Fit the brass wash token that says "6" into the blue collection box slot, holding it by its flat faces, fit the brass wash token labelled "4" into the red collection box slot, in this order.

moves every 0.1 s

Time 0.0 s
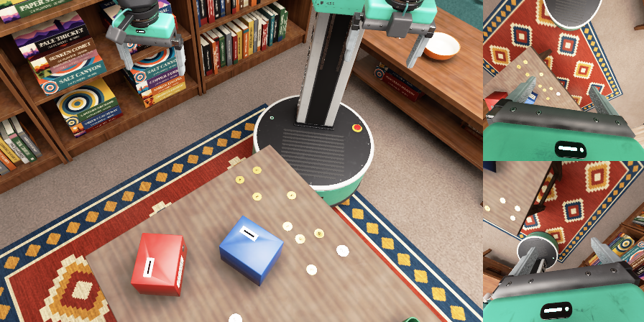C556 R451637406500600499401500516110e433561495 L568620392500600500599500485110e657577395

R499502499 L499501499
hold
R497502499
R496503500499502499500 L498502499
R494504501498503499500
R493504502498504499500e495507511
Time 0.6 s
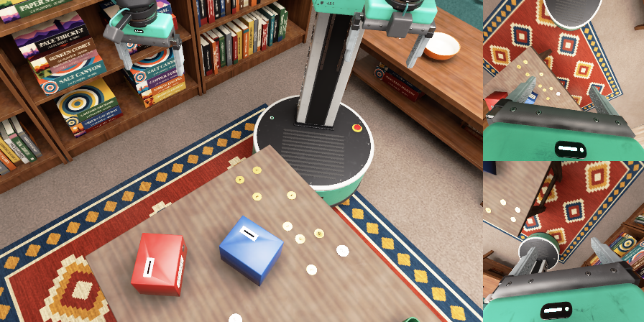C556 R450637407501600498402501518110e433562496 L568620392500600500599500485110e657577395

R492504502497505498500e493511513
R491506502496505497500e492513515
R490507503496506497500e491516517
R490508503495508497500e491520518
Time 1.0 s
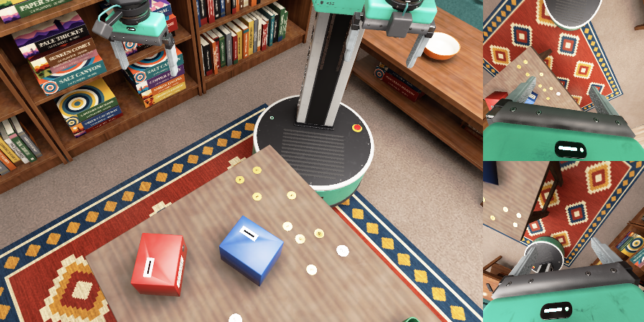C556 R447639408504600492404506526110e429569502 L568620392500600500599500485110e657577395

R490510503495509496500e490523520
R489511503494509495500e490527520
R490512502494509495500e491530519
R491515502494511495500e491536520
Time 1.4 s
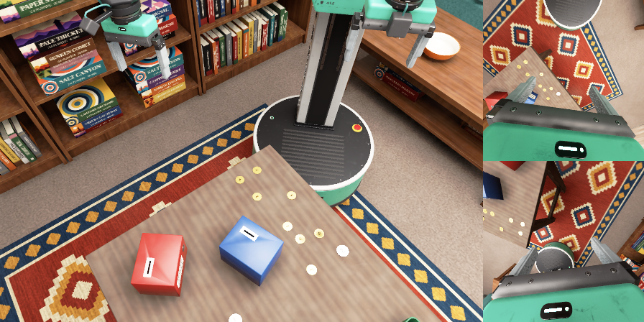C556 R443642410509598482409515538110e424581511 L568620392500600500599500485110e657577395

R490517501495512494500e492540519
R490520500495513494500e493545518
R491524500496514494500e495548515
R493527498497515493500e498551510
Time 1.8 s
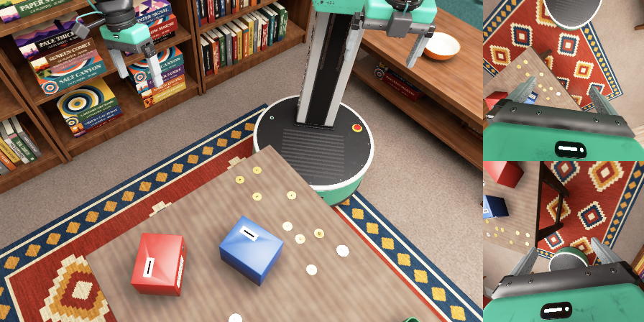C556 R439650411513595473420527554110e421601518 L568620392500600500599500485110e657576395

R496531495499516493500e500553504 Le505502501
R500534491500516494500e502554498
R507534485501515494500e505554487
R513535481502513494500e507549481
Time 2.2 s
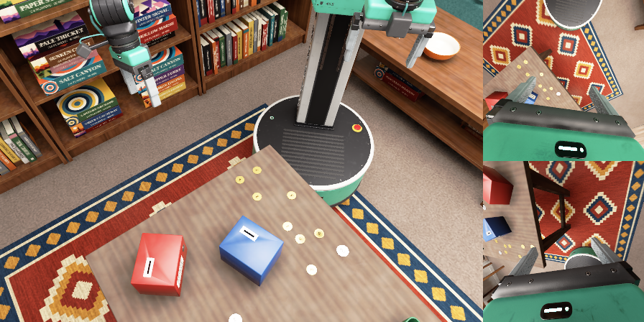C556 R439664408516594469438534571110e422626516 L568620392500600500599500485110e657577395

R519531476502512495500e509543475
R526529472502511496500e511541469
R533524466502509497500e514539462
R540518462501508498500e516533455
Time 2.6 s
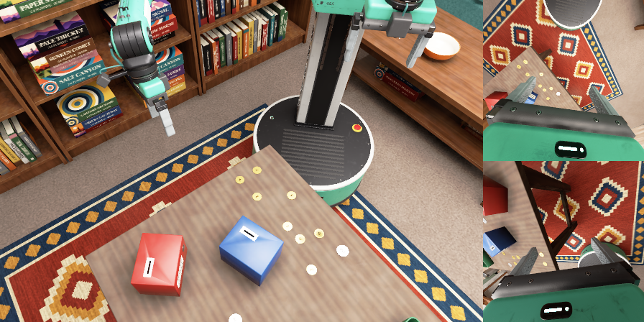C556 R450676397517594470453535581110e427645502 L568620392500600500599500485110e657577395

R545513459501507499500e518527451
R548508459501505500500e520521448
R552504460501504501500e523514445
R553501462501502503500e524507444
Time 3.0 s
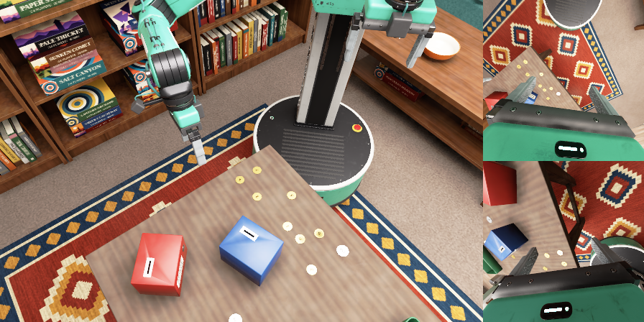C556 R472679379515594471460533586110e437655480 L568620392500600500599500485110e657577395

R552500465502500505500e524500445
R551501469503499506500e525495445
R548500473503498507500e525489448
R543500477503498509500e525484452
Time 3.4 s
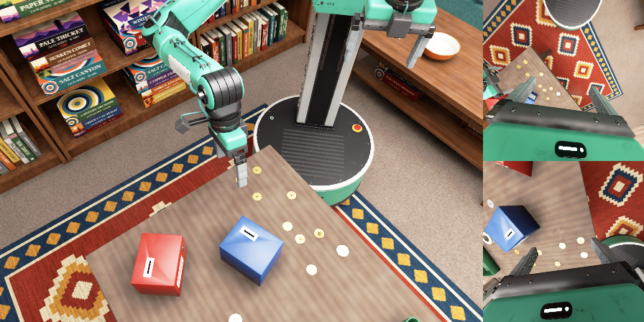C556 R495679366506597475457525587110e447653457 L568620392500600500599500485110e657577395

R539499480503498511500e526480454
R533497482503498512500e525477458
R529495484502498512500e525476461
R524493485501498512500e524476466
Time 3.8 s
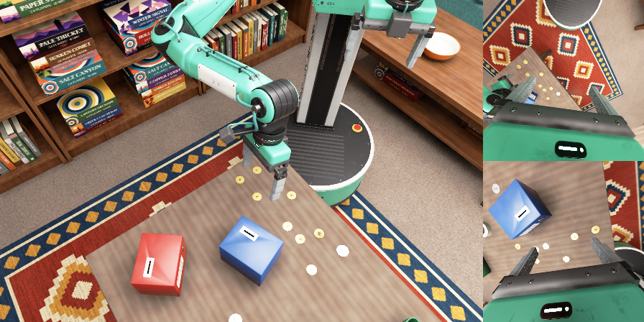C556 R510677358490597479451513586110e458644439 L568620392500600500599500485110e657577395

R520492486500499512500e524475469
R516491487499499512500e523475473
R513491489498500512500e521476477
R511491490498500511500e520478480
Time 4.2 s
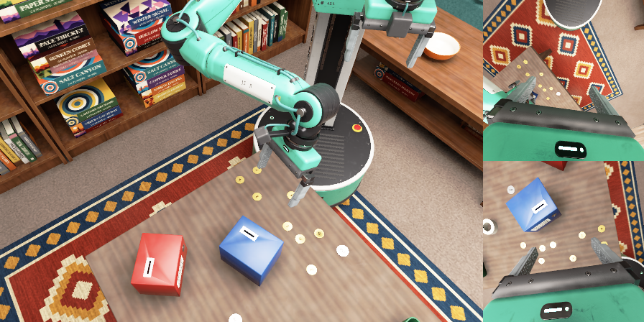C556 R518673352472593478449505586110e466634428 L568620392500600500599500485110e657577395

R508491490497500509500e518480483
R505492492497500508500e515481486
R503493494498500507500e514485488
R502494495499501505500e512489491
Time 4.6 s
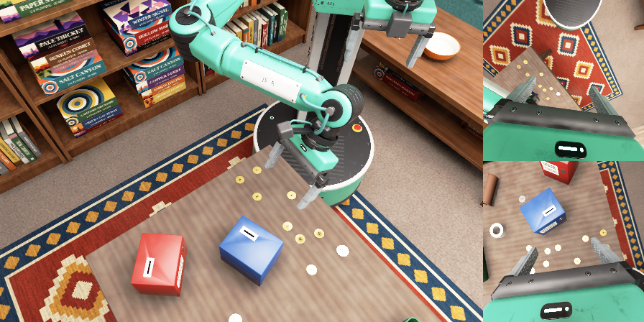C556 R521668349460588475448501586110e472626423 L568620392500600500599500485110e657577395

R502497496499501503500e510492493
R500499497e507494495
hold
hold
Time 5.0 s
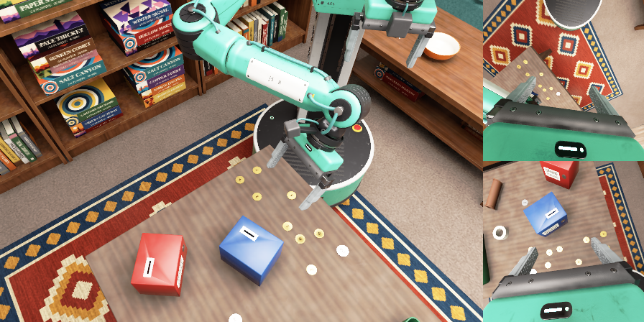C556 R522667348457587474449500586110e474624421 L568620392500600500599500485110e657577395

hold
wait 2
R498504499
hold
hold
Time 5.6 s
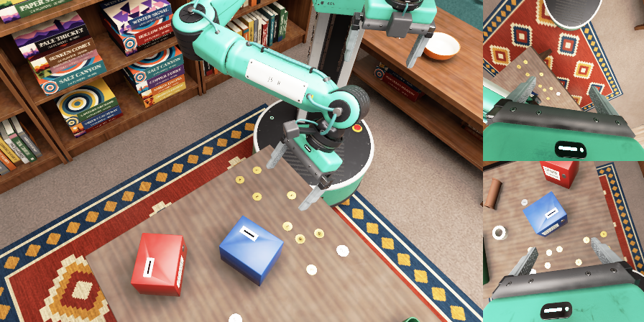C556 R522667348457587474449500586110e473625421 L568620392500600500599500485110e657577395

hold
R501506497500503499491 L498507494501500504491
R503510494500507497473 L496514487502500508472
R505515490501511495500 L495522480502500514500
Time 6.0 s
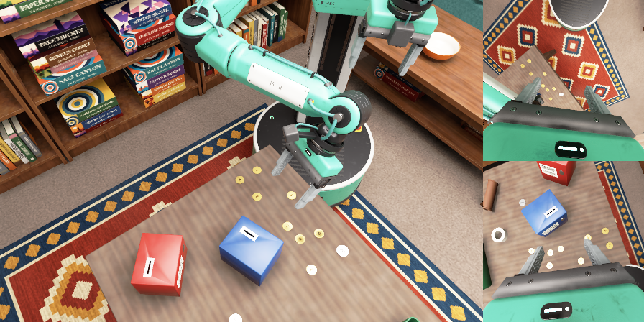C556 R522669347458588477453501588082e475626421 L568622390494600501599506485089e660580394

R506518488501514494482 L493527476503500518474
R507520488501516493500 L493529473503500519500
R508520488500516493482 L493528473503500519481e531536502
R507519488500516493500 L493527474503500519500
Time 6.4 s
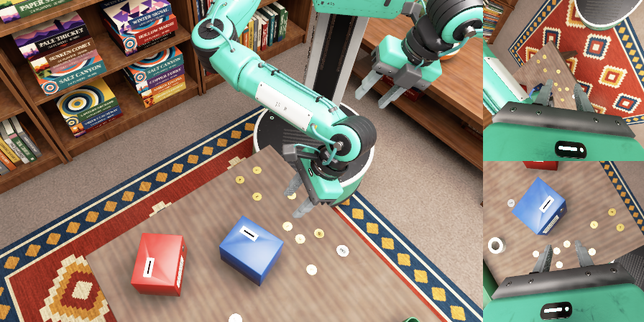C556 R526678342463592488478504598046e484631418 L565635378464593506592537486044e670596393

R507519488500516493490 L493527474503500520482
R507520489501516494500 L494527474503500520500
R507520489501516493500 L494528473503500520496
R507521489500515493500 L494527474503500519500
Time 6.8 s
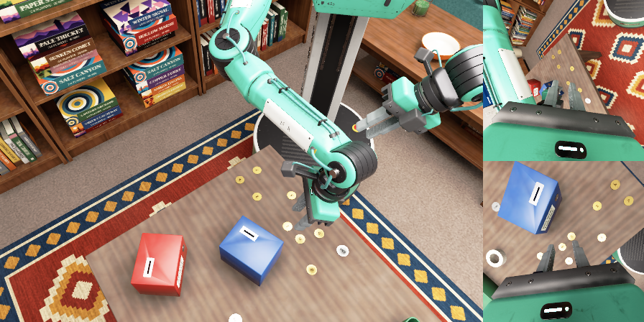C556 R529685338470595497500503600036e493635416 L563645368441580510579560488022e678614395

R506521489500515493500e522502495 L493526474503500519500
R505522491500516493500 L493526473503500520500
R504522493500515494500 L494526473503500519500
R503520497500512495500 L495526474503499519500
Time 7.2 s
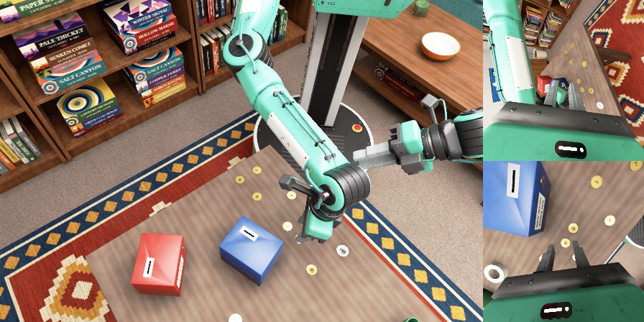C556 R532694334479598504524501597036e501637415 L561656357421560513559580491022e679633399

R501514499500509496500 L496525475503499519500e498539512
R500508499500505498500 L497520480502499515500e496531510
L497514486501500510500e496522507
L498509492501500506500
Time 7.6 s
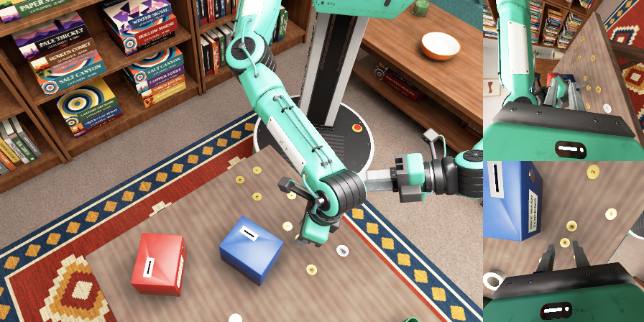C556 R533697334483598506533500595036e503639415 L560664349409540514539592494022e676647402

L498504496
hold
hold
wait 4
L498503499
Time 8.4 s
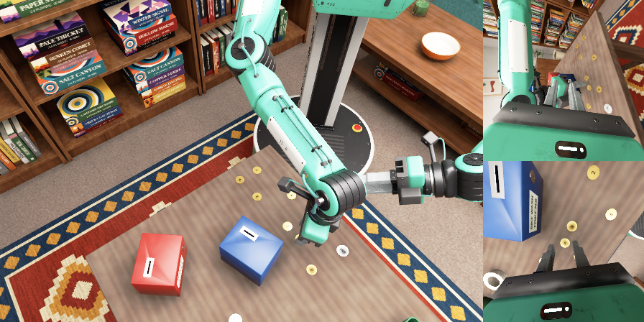C556 R533697334483598505532500595036e503639415 L560665348409538514538592494022e675648403

L497503499
hold
hold
hold
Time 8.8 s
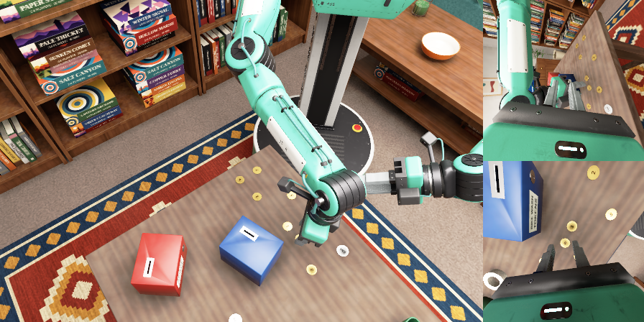C556 R533697334483598505532500595036e503639415 L560665348409538514538592494022e675648403

R498511501500500499500
R497519502 L499502499
R497521502
R498517500
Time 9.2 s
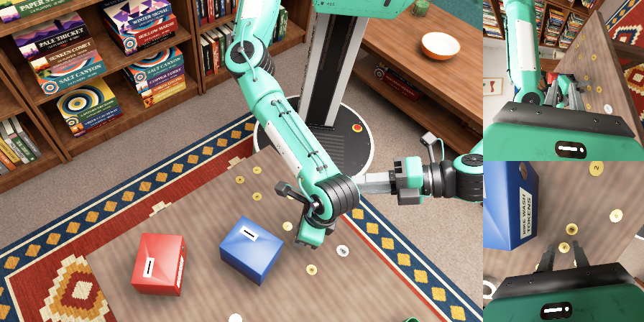C556 R532703335484599506532500595036e502642416 L560665348409538514538592494022e675648403

R499512499
R500509499
R499506500
hold
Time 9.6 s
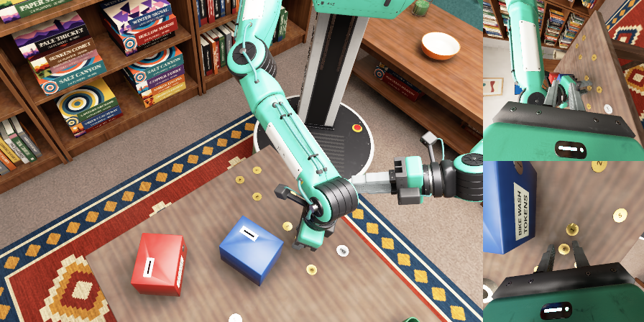C556 R532705335484599505532500595036e504643416 L560665348409538514538592494022e675648403

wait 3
R499503500500500500494
R499502499500500500489
hold
R499503499
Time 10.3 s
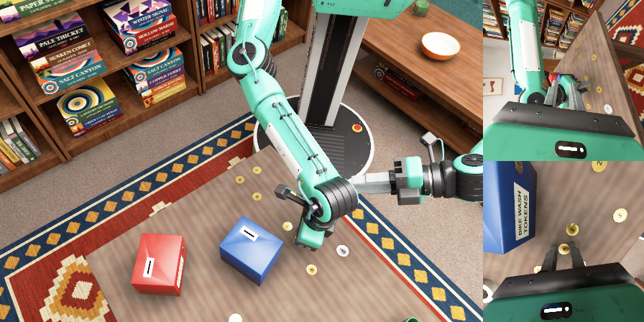C556 R532705335484599505532500595025e504643416 L560666348409538514538592494022e675648403

R499503499500500500492
hold
R499501500
R501491501500498497500 L497504497500500501500
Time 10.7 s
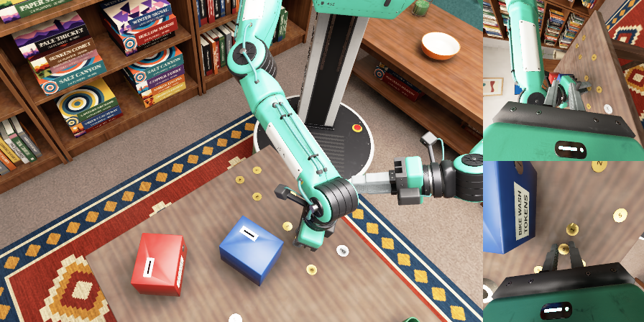C556 R532705335484599505532500595022e503643416 L560665348409538514538592494022e675648403

R503479502499496495494e486492500 L495506496501500502500
R508466507498495492500e477490502 L492508495501500504500
R515458513498494490500e475491504 L490510494501500505500
R519454518498493489500 L489512494501500505500
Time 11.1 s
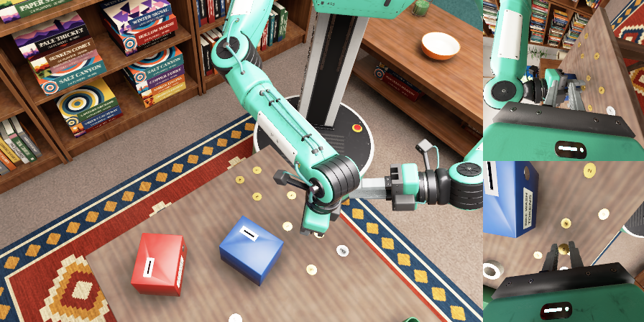C556 R536691338494600501525500597022e493641418 L557668346407533515532594495022e671652403

R520456519498492489500 L490511493501500505500
R517465516499494491500 L492510495501500505500
R512476511500496493500 L494507495500499503500
R506488505500498496500
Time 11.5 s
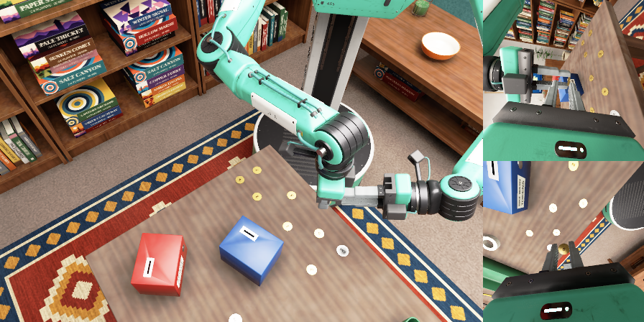C556 R544675345507600499516500599022e486640420 L554671344405526515526596496022e666656404

hold
hold
hold
hold
L496505501500500500496
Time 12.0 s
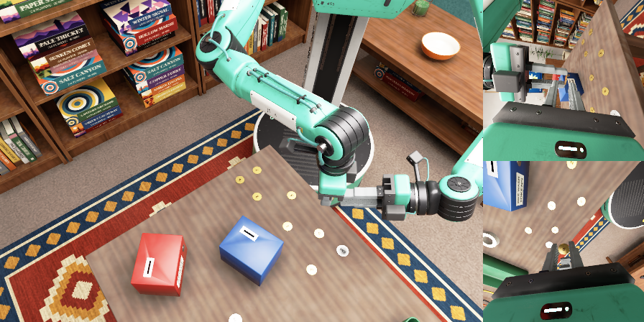C556 R544674345508600499516500599022e486640420 L554672344405527514526596496022e666656404

L494507503500500501492
L489508503
L486506502
L490504501
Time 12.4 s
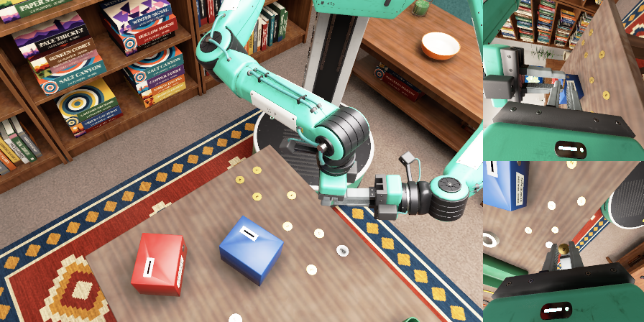C556 R544674345508600499516500599022e486640420 L550674345404525515525597496014e663658404

hold
hold
L499501499500500499486
hold
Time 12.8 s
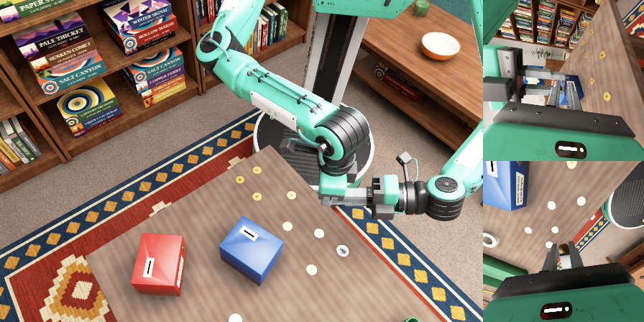C556 R544674345508600499516500599022e486640420 L549674345404526514525597496014e663658404

hold
hold
L499502499
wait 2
R499502499500500500512
hold
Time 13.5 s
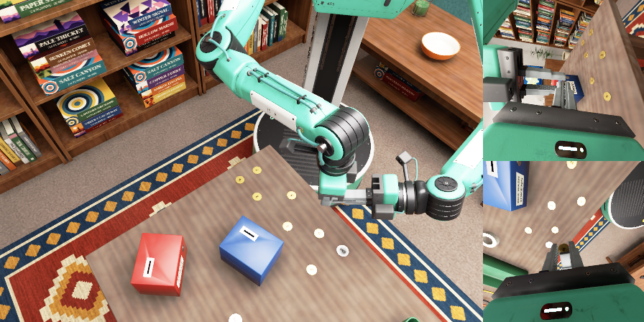C556 R544674345508600499516500599025e486640420 L549674345405526515526596495001e663658404

hold
hold
R498501500 L499502499512497498500
R497499500 L499502499532492495500e507492497
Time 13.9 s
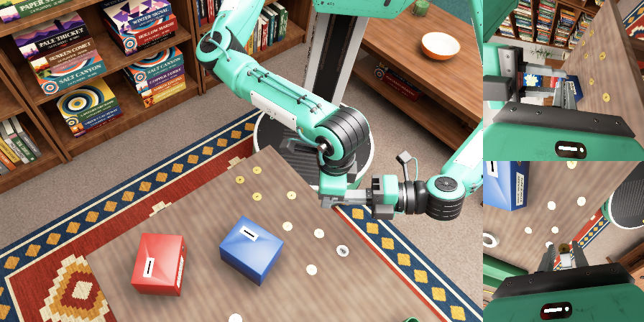C556 R544674345508600499516500599034e486640420 L549674345405526515527596503001e663657404

R497498499 L499502499545488493500
L499502499549487492500
R499502499500500500497 L499502499549487492500e509487495
L499501499549487492500
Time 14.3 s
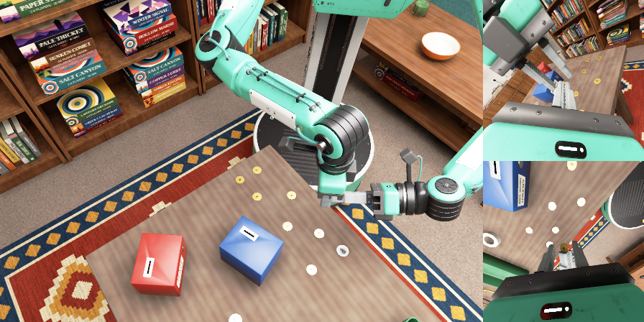C556 R544673345508600498516500599034e486639420 L549674345405526515529573561001e664653402

R499502500500500500489 L499501499550487492500
L499502499550487492500e506494499
L499502499538490493500
L499502499519495496500
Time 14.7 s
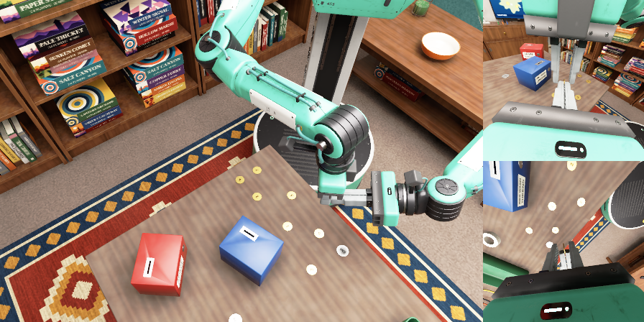C556 R544673345508600498516500599022e486639420 L549674345405526515517504598001e665649400

hold
hold
R499502499500500499478
hold
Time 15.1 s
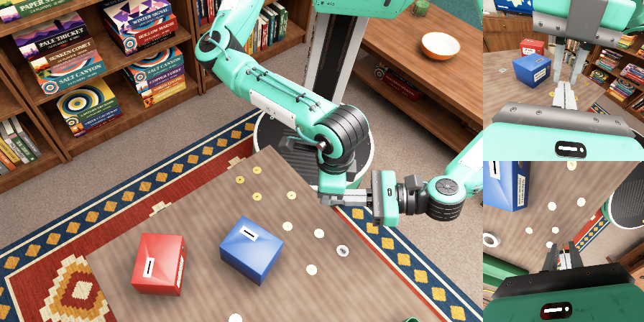C556 R544673345509600498516500599022e486639420 L549674345405526515516500599001e665649400

hold
hold
L499502500500500500521
hold
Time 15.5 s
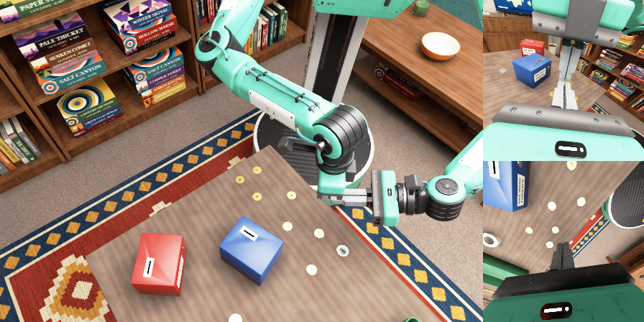C556 R544673345509600498516500599001e486639420 L549674345405526515515500599003e666649400

hold
hold
R493501497501501501500 L502501498
R482500493501504503500 L508499497
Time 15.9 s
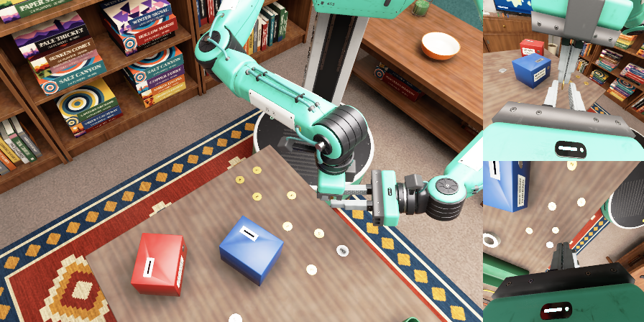C556 R544673345509600498516500599001e486639420 L550674345405526515516500599022e666649400

R469498488502509505500 L511498497
R456497483503513506500e498482495 L509499498
R448497480503514507500 L509499497
R445498480503515508500 L511499497
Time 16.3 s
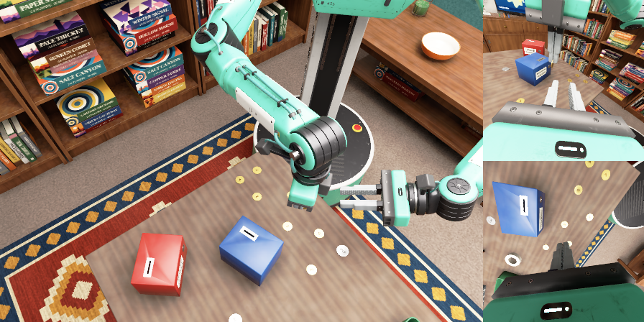C556 R526671339500600502533498594001e484633419 L555672344405526515515500599022e669648401

R446499480503515509500 L511498497
R447501480503515509500 L510499498
R456508484503513508500 L506500498
R472516489502510506500
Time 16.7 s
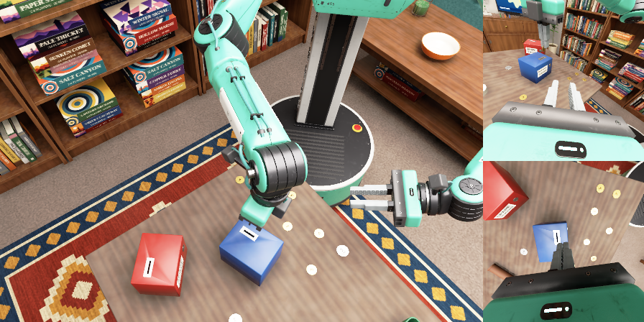C556 R506671332490599508551499586001e487627416 L559671344405526515515500599022e673647402

R486517494501506504500
R495510497
R498504499 L499501499
R499502500499500500500
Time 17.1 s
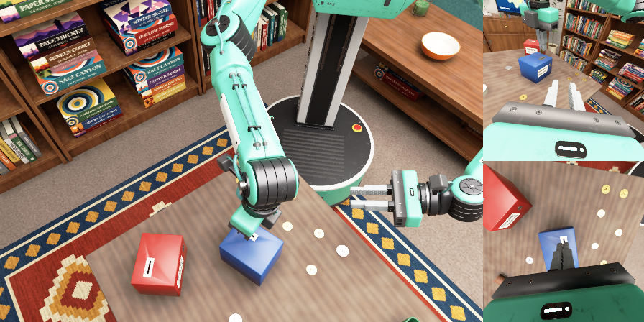C556 R501675330486598510557500582001e490627415 L559671344405526515516500599022e673647402

hold
hold
hold
hold
hold
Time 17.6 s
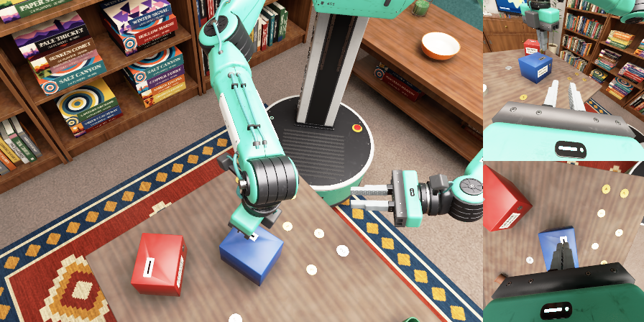C556 R501675330486599510557500582001e489627415 L559671343405526515516500599022e673647402

R500507499500502500500
R500512499501503500500
R499512499
R499511498
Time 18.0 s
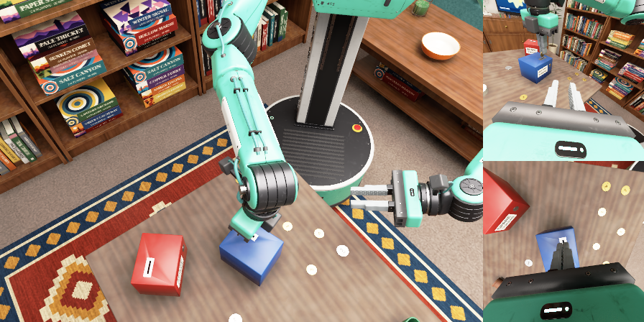C556 R501679330486598511560500580001e491628415 L559671343405526515516500599022e673647402

R499510499
R499510499
R499510499
R499510499
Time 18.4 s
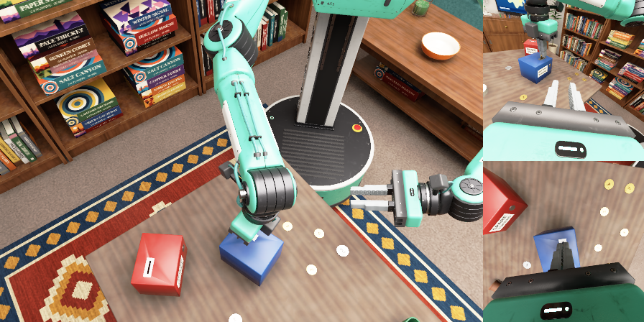C556 R501683330486598511560500580001e492630415 L559671344405526515516500599022e673647402

R499507499
R499504499
hold
hold
R499502499500500500514
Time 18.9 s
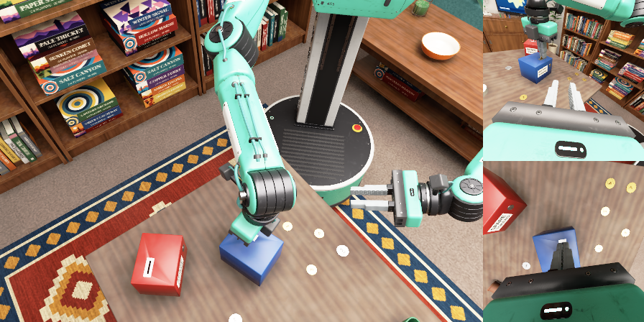C556 R501683330486598511560500580001e492630415 L559671344405526515516500599022e673647402

hold
hold
hold
R499498502500498500504e494496501 L496502499498499500500
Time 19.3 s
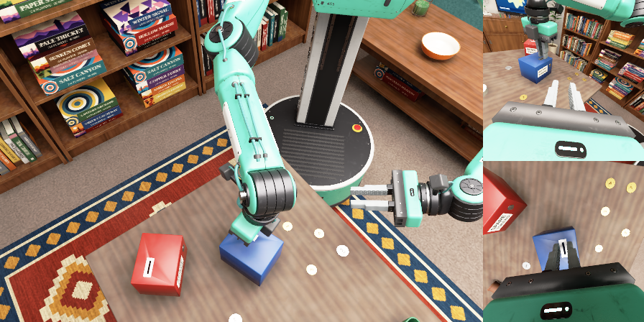C556 R501683330486598511559500580019e492630415 L559671343405526515515500599022e673647402

R498489507500495500500 L490503500494498500500
R496487519500490499507 L482504500490497499500
R495493536500486499500 L476505500486496498500
R493502548500484500507 L472505500483496498500
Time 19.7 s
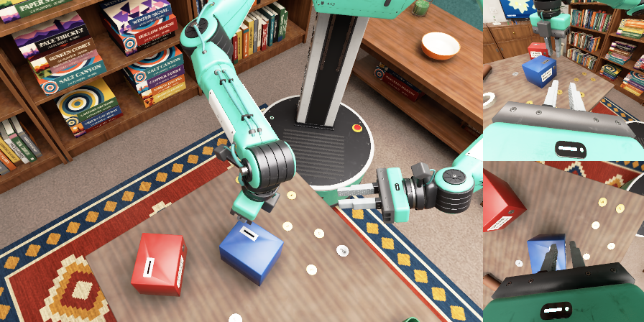C556 R500678342484598507545501589033e478633421 L551672344405530505511518598022e671648401

R492506553501483500500e451514534 L471506500481495498500
R493510552501483499503 L472506500481495498500
R494513552501483499500 L472505500482495498500
R494520549502483499500 L472505499482495498500
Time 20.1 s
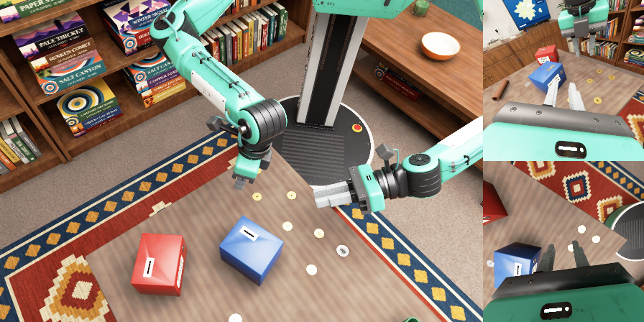C556 R497682365483598502520501598036e457640437 L539674344406532490505544590022e666648400

R494529542502483499500 L471505499481495498500e491491494
R496534530501485500500 L472505499482495498500
R498534516501488500500 L471505500482494498500
R499525504501492499500e499504504 L474504500484495498500
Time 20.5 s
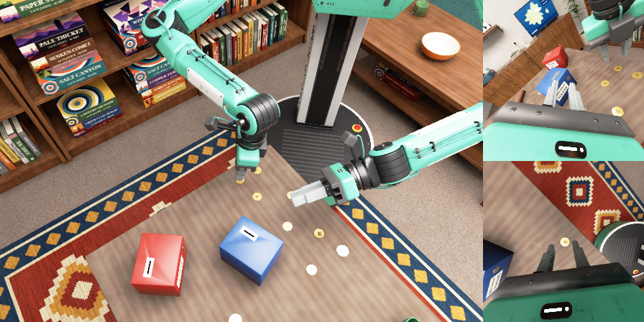C556 R496694376482598500501500600036e449645449 L528675344408530476501565576022e659643396

R498513499 L480503500488497499500
R499505499500499500500 L488503498492498499500
L495503498496499499500
hold
